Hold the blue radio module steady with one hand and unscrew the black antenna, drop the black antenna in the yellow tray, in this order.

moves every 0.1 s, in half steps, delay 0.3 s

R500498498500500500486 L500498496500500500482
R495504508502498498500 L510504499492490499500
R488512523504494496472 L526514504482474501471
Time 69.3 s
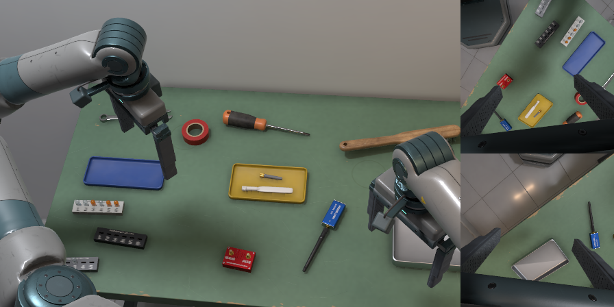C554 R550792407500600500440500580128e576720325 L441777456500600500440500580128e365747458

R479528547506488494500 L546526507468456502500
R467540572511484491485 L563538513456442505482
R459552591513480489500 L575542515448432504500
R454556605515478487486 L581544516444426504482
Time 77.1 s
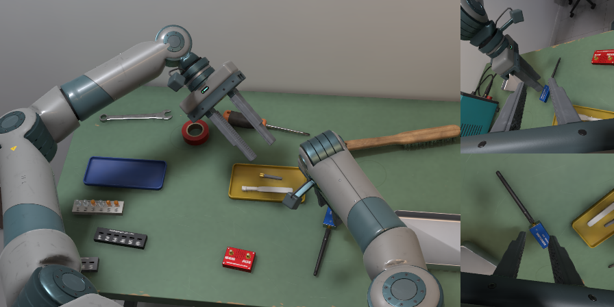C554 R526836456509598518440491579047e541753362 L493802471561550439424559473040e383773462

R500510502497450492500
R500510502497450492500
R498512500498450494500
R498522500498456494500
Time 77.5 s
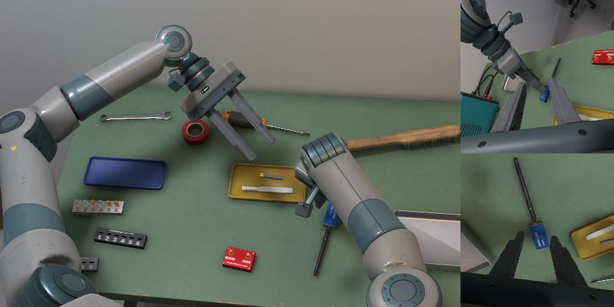C554 R526838457508598519420495560047e540754362 L493802471561550439424559473040e383773462

R498534498498464496500
R500542498500476496500
R500544496500488498500
R500532496
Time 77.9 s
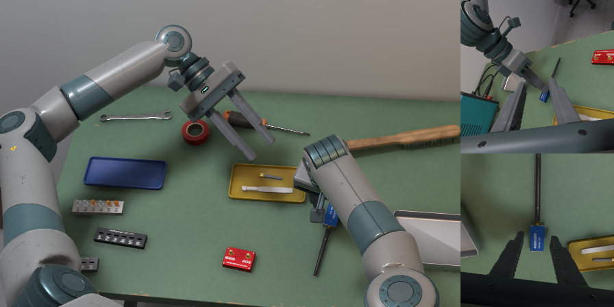C554 R526840457507598519408499540047e540757362 L493802471561550439424559473040e383773462

hold
hold
hold
R500498496500500500460
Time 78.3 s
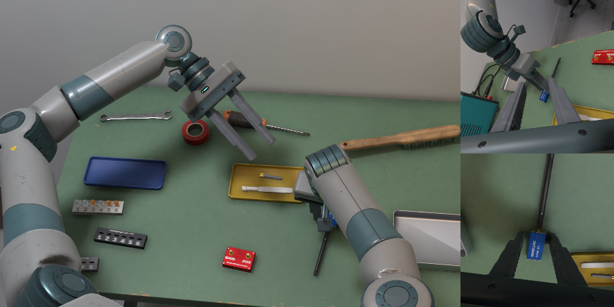C554 R526847457506598520405500533047e539760362 L493802471561550439424559473040e383773462

R500498496500500500460
R498498496500500500460
R498496498500500500490
R498496498500500500490
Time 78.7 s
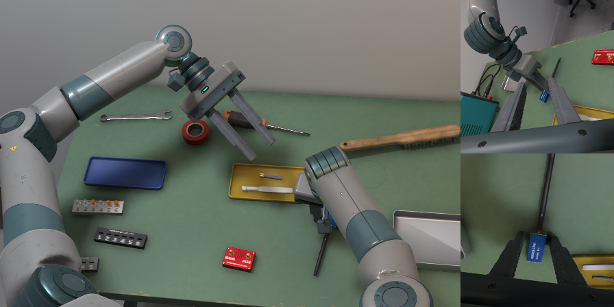C554 R526847457507598520405500533030e538761362 L493802471561550439424559473040e383773462

R500498498500500500490
R500498496
hold
hold
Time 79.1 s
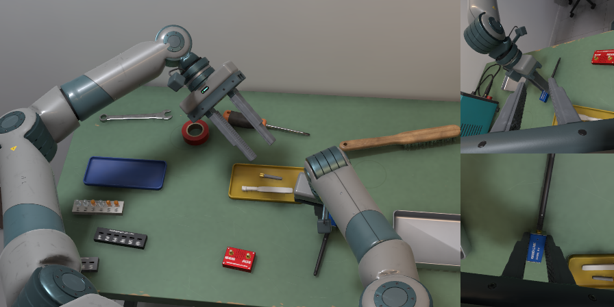C554 R526847457507598519405500533027e538761363 L493802471561550439424559473040e383773462

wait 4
R500496496
hold
hold
R500476494 L500498496507506492500
R499458492500504500500 L500498496513510487500
R499450490499528508500 L498498496517514483500
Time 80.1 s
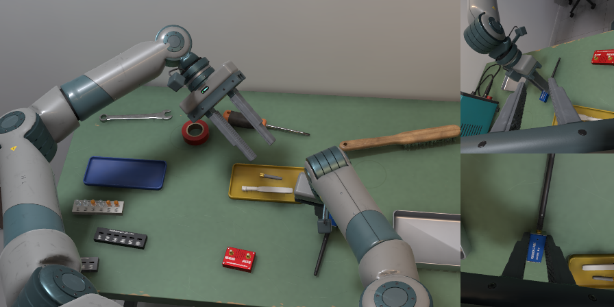C554 R526847457507598519405500533027e538761362 L493802471561550439424559473040e383773462

R495454488497554516500 L498498496519516481500
R493460485494574524500 L498498498522516479500
R491464483494584528500 L500498498522516479500
R491468479494588528500 L500496498520516479500
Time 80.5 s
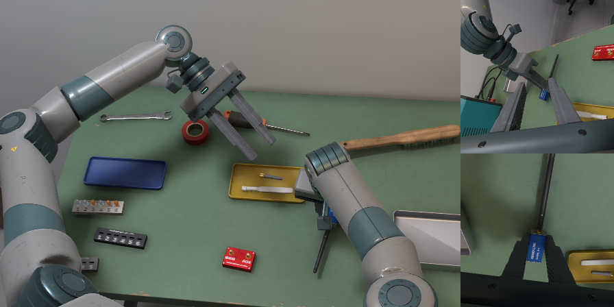C554 R526841456506598518410497544027e540757362 L493802471561550438428567482040e383774462

R490468477494588528500 L500496496520516479500
R490470475494588528500 L500498496520516479500
R490470475494588528500 L498498498522516479500
R490472475494590528500 L498498498521516481500
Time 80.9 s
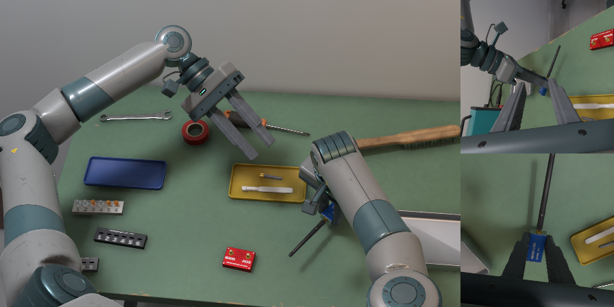C554 R525837454499599514436489576027e542755361 L493802471561550438434575495040e383775462

R488474475494588528500 L498498498521516481500
R490474473494588528500 L500498496519516481500
R488474473494588528500 L500498496520516479500
R490476473494590528500 L500498496520516479500
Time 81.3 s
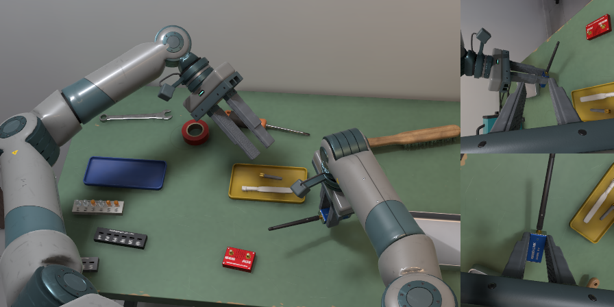C554 R523832450490599513488485598027e547754358 L493803471561550439444582511040e383776462

R488476473494590530500 L500498498522516479500
R488476473494588530500 L498498498522516479500
R490476475494582528500 L498498498519516481500
R493484481497560520500 L498498496513512487500
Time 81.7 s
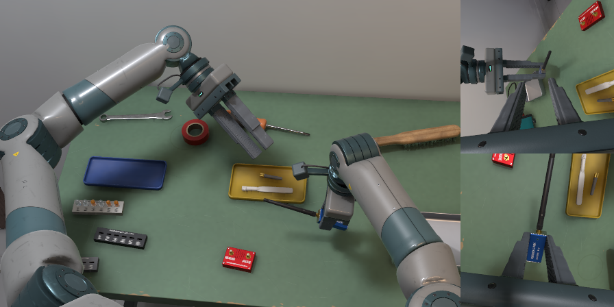C554 R521829447483597517538491592027e555753353 L493803471561550439455586525040e384778461

R497490488
hold
hold
hold
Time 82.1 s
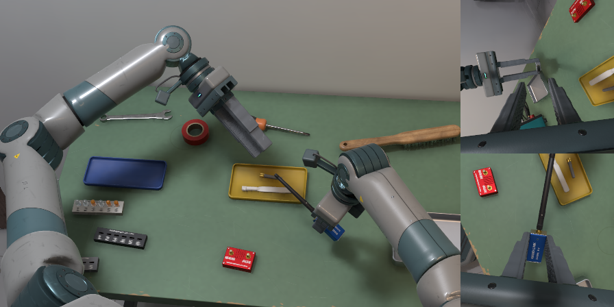C554 R520826444479595522568499573027e560752348 L493803471561550438464587535040e384779461

hold
L504500494502498500500
L509504489506502494500
L511508485530520472500
L516510479556544444500e512526495
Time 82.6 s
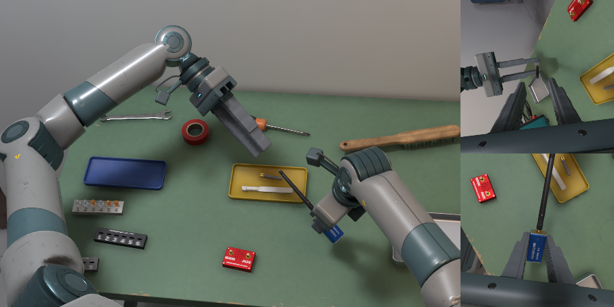C554 R520826444478595522571500571027e561752348 L493803471561550439465587535040e384779461

L520516475578562423500
L524520472588570414500
L528522468591574410500
L531524464593574410495
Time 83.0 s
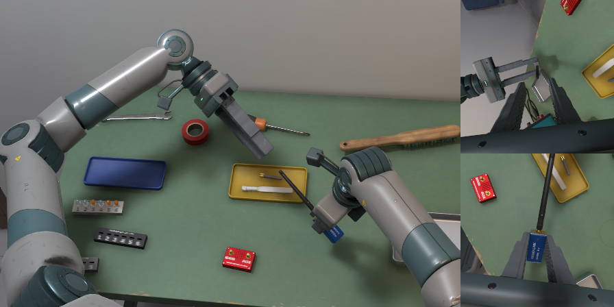C554 R520826444478595522571500571027e561752348 L495805469562550439493580559040e385782460

L531524464593574408500
L530522466593574408495
L526520470593574408500e535554482
L524518474593574410495e535548482
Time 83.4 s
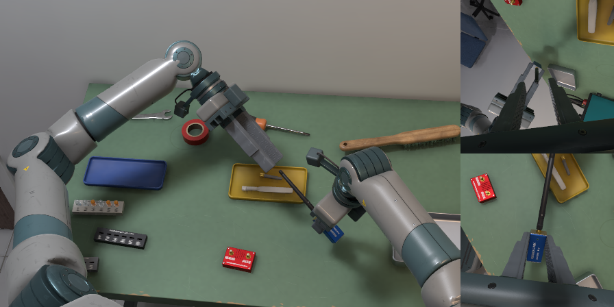C554 R520826444478595522571500571027e561752348 L500809464562550439553531579035e389791458

L520514477593574408500e533544482
L518510479593574408495
L513508483593574408500
L511506487588570414500
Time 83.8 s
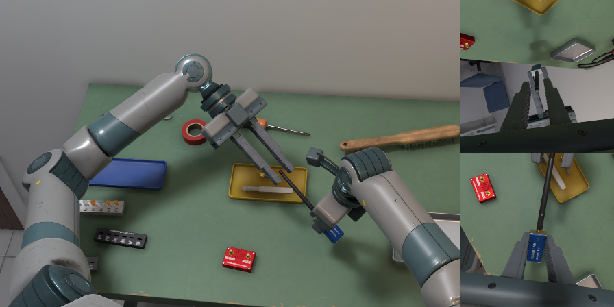C554 R520826444478595522571500571027e561752348 L504812460562550439578470555024e394800455

L507504490565552436500
L502500494539530465480
hold
R498496498
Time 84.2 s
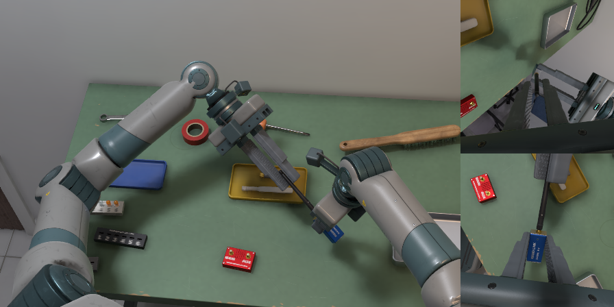C554 R520826444478595522571500571027e561752348 L506813458562550439560420496019e399806452

hold
L500498496496496502500
L500498496476480522500
L500498496453460547500
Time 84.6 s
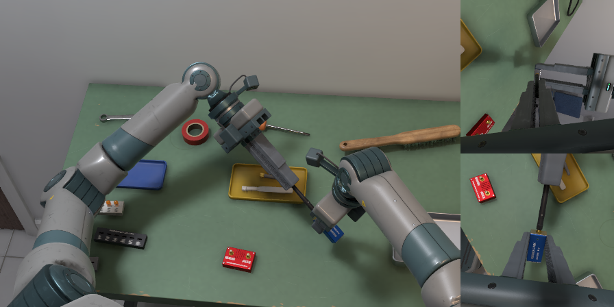C554 R520826444479595522571499571027e561752348 L506814458562550439551416482006e399806451

L500498496429442569500
R498498498500502500500 L500498496416432582500
L500498496410428588500e485468517
L500496496407426590500
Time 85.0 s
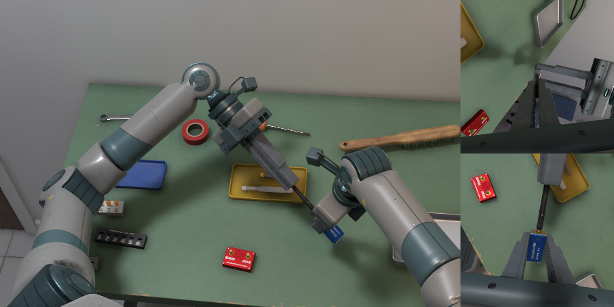C554 R520826444478595522570500571027e561752348 L506814458562550440568427509006e398805452

L500496496407424590500
L500496496407424590500
L502496496407424590500
L502496496407424590500
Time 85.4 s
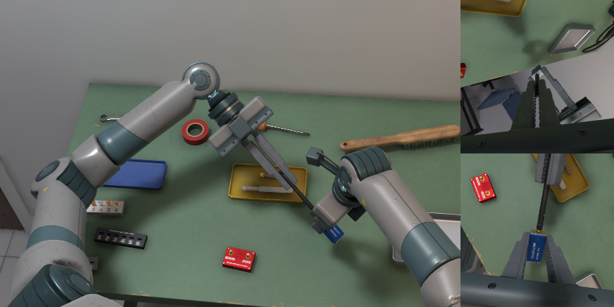C554 R520826444478595522571500571027e561752348 L506814458561550439578475558006e394799455

L502496496407424592500
L500496498407424592500
L500498498407424592500e489464515
L500498498407424590500
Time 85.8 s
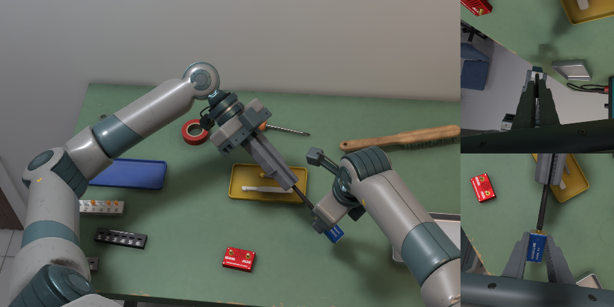C554 R520826444478595522571500570027e561752348 L506814458561550439535551578006e392794457

L500498498407422590500
L500498498407422592500
L500498498407424592500
L502498498407424592500
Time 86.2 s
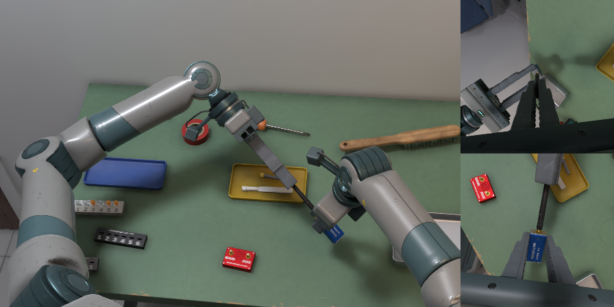C554 R520826444478595522571500570027e561752348 L506814458561550439479585549006e390788459

L502498498407424592500
L500498498407422592500
L500498498407422590500
L500498496407424590500e497468510
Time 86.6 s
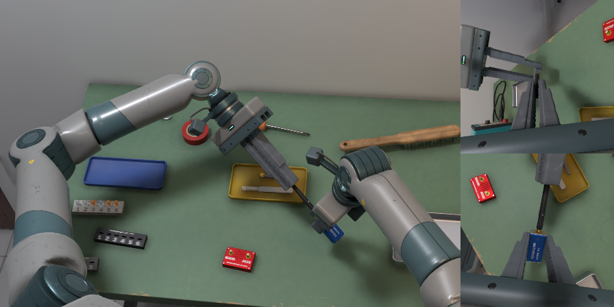C554 R520826444479595522571500570027e560752348 L506814458561550439430570487006e389783461

L500496498407424590500
L498496500409424590500
L498496500412426586500
L498496500420434579500
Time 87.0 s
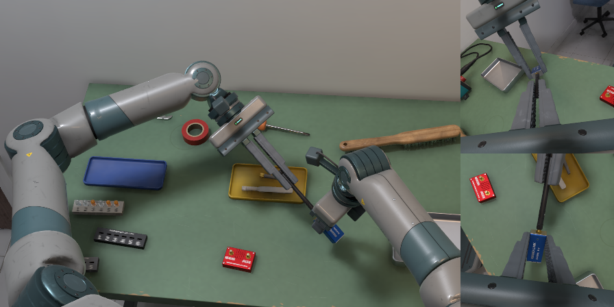C554 R520826444479595521571500570027e560752348 L506814458561550439426509433006e387778462

L498496500444452556500
R500496496
hold
hold
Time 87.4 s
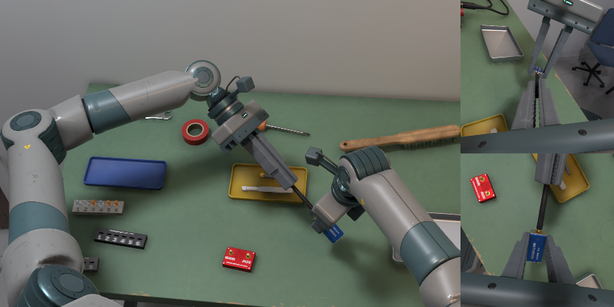C554 R520826444479595522571500571027e560752348 L506814458561550439471443424006e387774463

hold
hold
L498498498500498498514
L500498498504502494511
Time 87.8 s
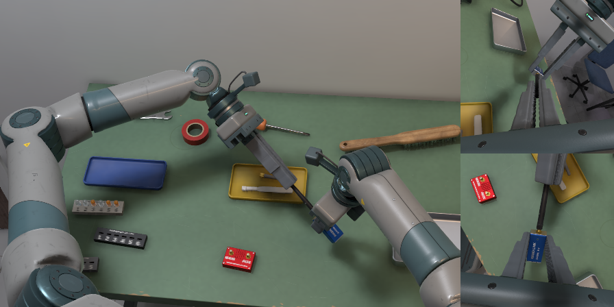C554 R520826444479595522571500571027e560752348 L506813458561550439477437426006e387774463

L500498496524516478500
L500498496547536455500
L500498496569554435500
L498498496582566420500
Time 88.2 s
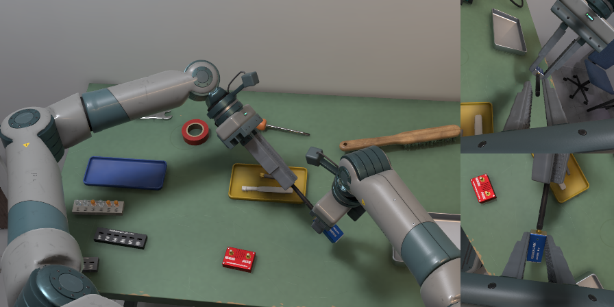C554 R520826444478595522571500570027e561752348 L506813458562550439471443423017e386774463

L500498496588572412500
L498498496593574410500
L498498496593574410500e509528493
L500498496595574408500
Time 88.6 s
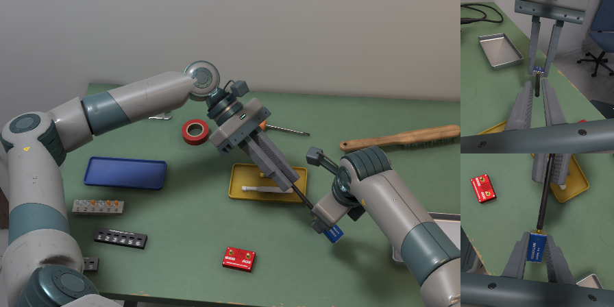C554 R520826444478595522571500570027e561752348 L506814458562550439430500428017e387778462

L500496498595576408500
L500498498595576408500
L500498498595576408500
L498498496593574410500
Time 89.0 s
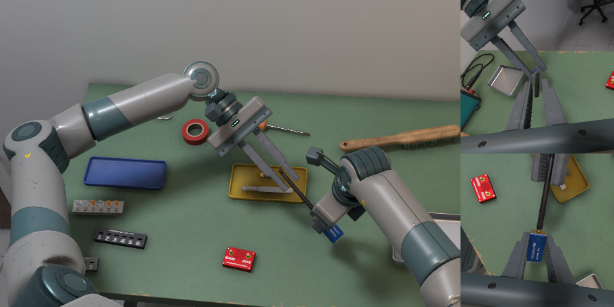C554 R520826444478595522571500570027e561752348 L506813458562550440427564477017e387782461

L498498496593574410500e515532491
L498496496595574408500
L500496498595576408500
L500498496595576408500
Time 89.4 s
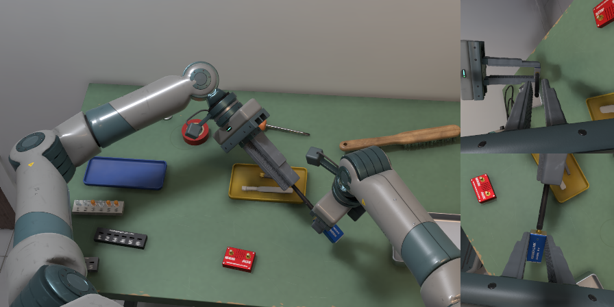C554 R520826444478595522571500570027e561752348 L506814458562550439471586541017e389788459

L500498496595576408500
L500498496595574408500
L500498498595574408500e521534487
L500498498593574408500
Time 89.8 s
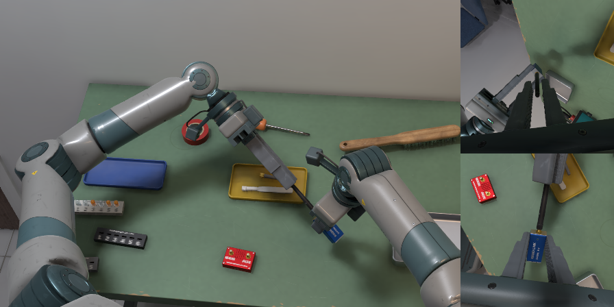C554 R520826444478595522571500570027e561752348 L506814458562550439527559576017e391793457

L498498498595574410500
L500498496593574410500
L498498496595574410500
L500498496593574410500
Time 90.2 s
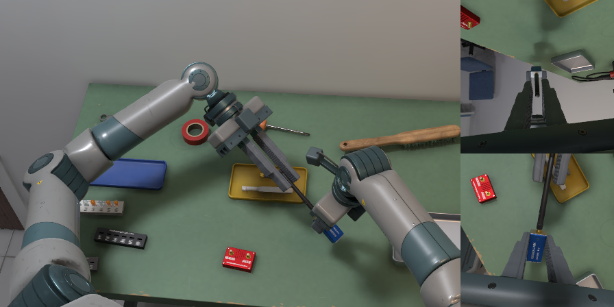C554 R520826444478595522571500570027e561752348 L506814458562550440575484564017e394799455

L500496498588570414500
L500498496578564423500e523522492
L500498498554544448500
L500498496530524470500
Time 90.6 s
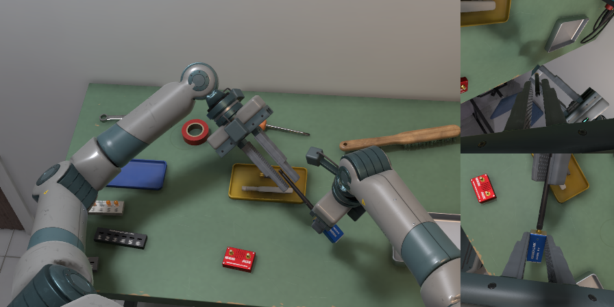C554 R520826444478595522571500570027e560752348 L506814458562550440571432517017e397804452

hold
L498496498504502496483
hold
L498498498
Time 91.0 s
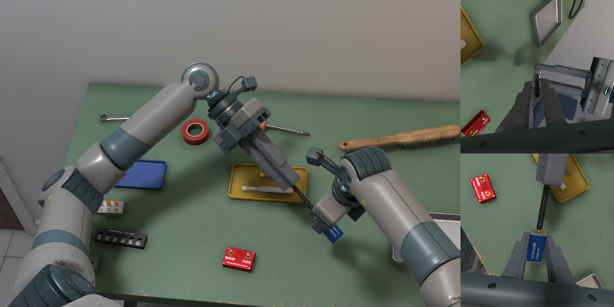C554 R520826444478595522571500570027e560752348 L506814458562550439554417487017e398806452

hold
L500498498498498504500
L500498498476482522500
L500496498453462547500
L498496496429442569500
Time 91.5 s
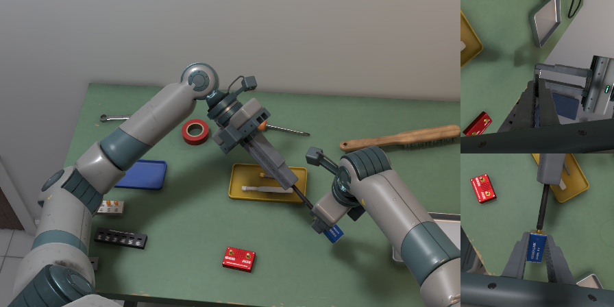C554 R520826444478595522571500570027e560752348 L506814458562550440554417487006e398806452

L498496496416432582500
L498496496412428588500
R500498498502500500500 L500496498407426590500
L500496498407426590500
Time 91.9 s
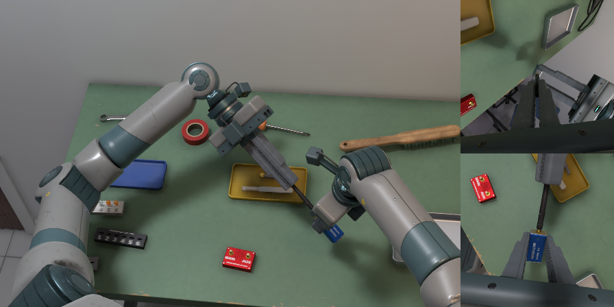C554 R520826444479595521571500570027e560752348 L506814458562550440577447535006e396803453

L500496498405424590500
L498496498407424590500e483464515
L498496498407424590500
L500496498407424590500
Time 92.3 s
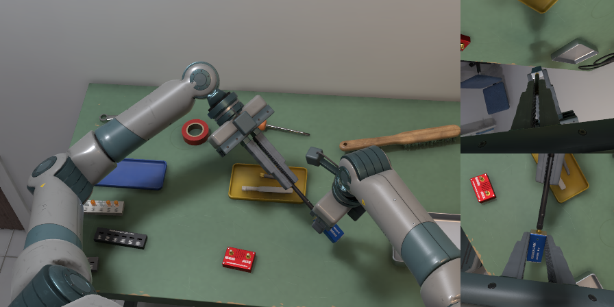C554 R520826444479595522571500571027e561752348 L506814458562550439563514576006e394798455

R498498496 L500498498407424592500
L500498498405424592500
L500498498407424592500
L498498498407422590500
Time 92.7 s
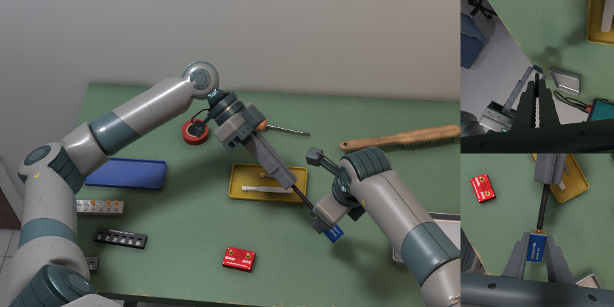C554 R520826444478595522571500571027e561752348 L506814458562550439516567572006e391792458

L498496498407424590500e489462513
L500496498407424592500
L500496498407424592500
L500498498407424592500
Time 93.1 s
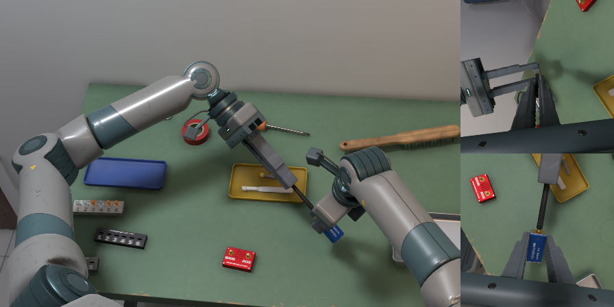C554 R520826444479595522571500570027e561752348 L506814458562550439454586524006e389787459

L500498498407424590500
L498498498407422590500
L498496498407422590500
L498496500407422592500
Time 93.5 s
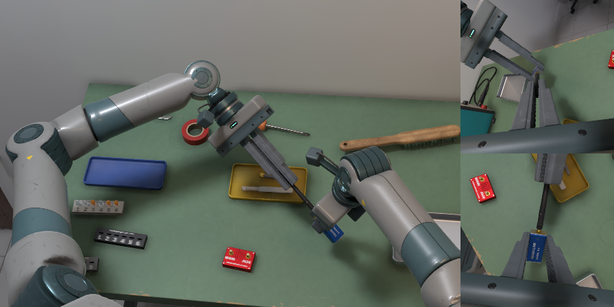C554 R520826444479595522571500570027e561752348 L506814458561550439422547460006e388781461

L498496500407424590500
L498496502412428586500
L498494502420434577500
L498494502444452554500
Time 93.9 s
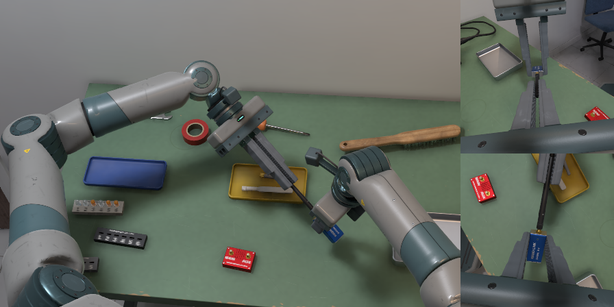C554 R520826444479595522571499571027e560752348 L506814458561550439441478422006e387777463

L498496500468472530500
L498496500
hold
hold
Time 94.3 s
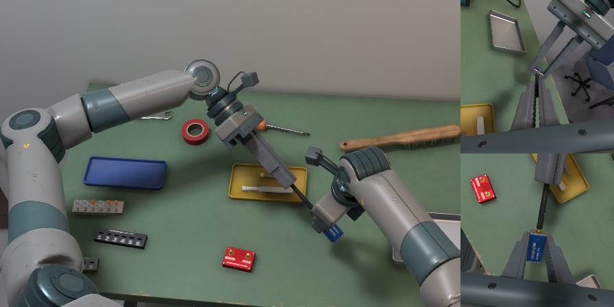C554 R520826444479595522571499571027e560752348 L506813458562550439479436426006e387774463

hold
L500498498502500498514
L500498498506502494511
L500498498526518476500
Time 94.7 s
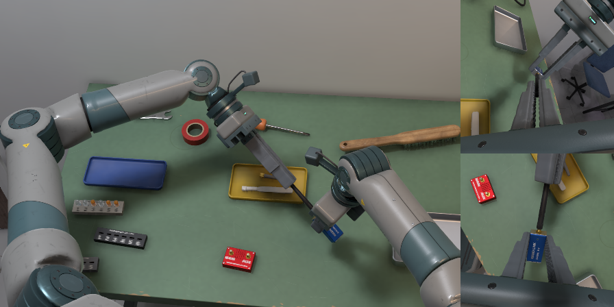C554 R520826444478595522571500571027e560752348 L506813458562550439481434427006e386774463

L500498496549538453500e506512498
L500498496571556431500
L500498496584568418500
L500498496590572412500
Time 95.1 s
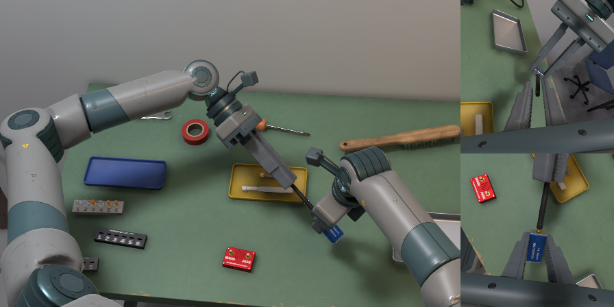C554 R520826444478595522571500570027e561752348 L506813458562550440469445423017e386775463

L500498496593574410500
L498498496595576410500e511530493
L500498496595576408500
L500498496595576408500
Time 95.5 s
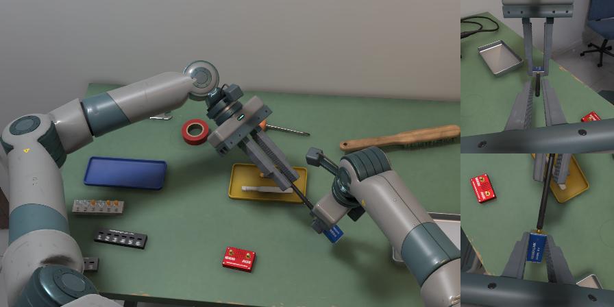C554 R520826444478595522571500570027e561752348 L506813458562550440428507431017e387779462

L498498498593576408500
L500498498593576410500e513532491
L500498498595574410500
L500498496595574408500
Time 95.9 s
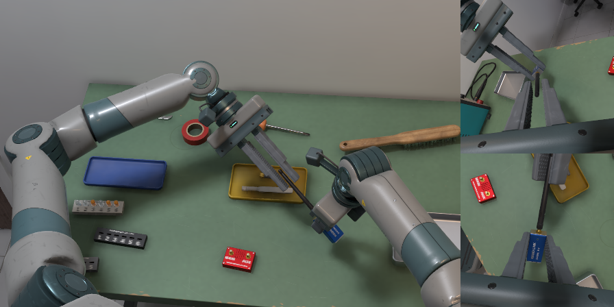C554 R520826444478595522571500570027e561752348 L506813458562550439433574492017e388784460

L498498496595576408500
L498496496593576408500
L500496498595576410500
L500498496593574408500
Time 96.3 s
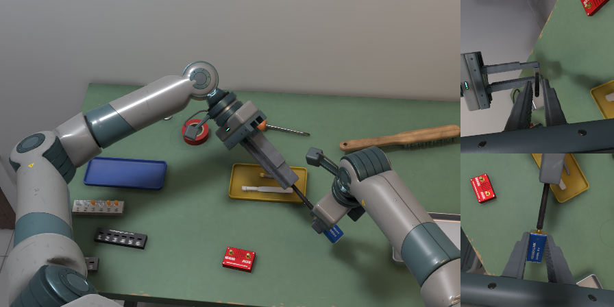C554 R520826444478595522571500570027e561752348 L506813458562550440477585547017e389789459

L500498496595574408500e519534487
L498498496595574408500
L500496496595576408500
L500498498595576410500
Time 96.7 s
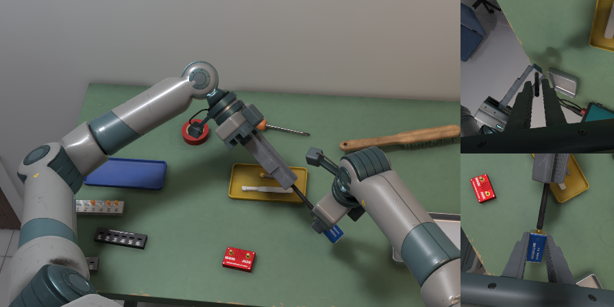C554 R520826444478595522571500570027e561752348 L506813458562550439540546579017e391795456

L500498498593576410500
L500500498593574408500
L498498496593574408500e521530487
L498498496590570412500
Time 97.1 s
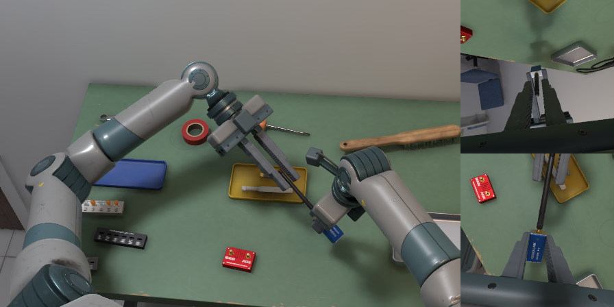C554 R520826444478595522571500570027e561752348 L506813458562550439578469554017e395800454

L500496496582564422500
L500498496558546446500
L500498496532526470500
hold
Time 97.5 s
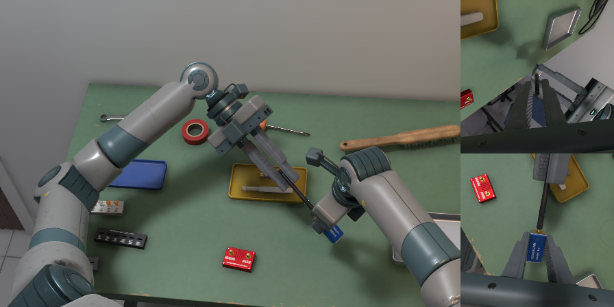C554 R520826444478595522571500570027e561752348 L506813458562550440565424504017e397805452

L498496498504504496483
hold
hold
hold
